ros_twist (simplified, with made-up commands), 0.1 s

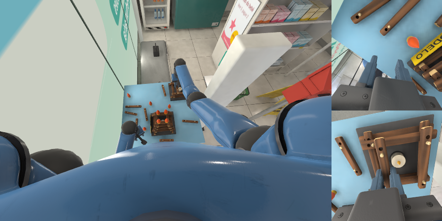R 659 -164 95, -1 0 -100, 2 -100 0, 17. L 266 162 84, 0 0 -100, 50 -86 0, 42. Base. Camera 91 -6 860, 41 -5 -91, -11 -99 0

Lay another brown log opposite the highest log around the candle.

right_twist: {linear: {x: 0.000, y: 0.000, z: 0.000}, angular: {x: 0.00, y: 0.00, z: 0.00}}
right_gripper: {position: 0.000}
left_twist: {linear: {x: 0.000, y: 0.000, z: 0.000}, angular: {x: 0.00, y: 0.00, z: 0.00}}
left_gripper: {position: 0.042}
cmd_vel: {linear: {x: 0.000, y: 0.000}, angular: {z: 0.00}}
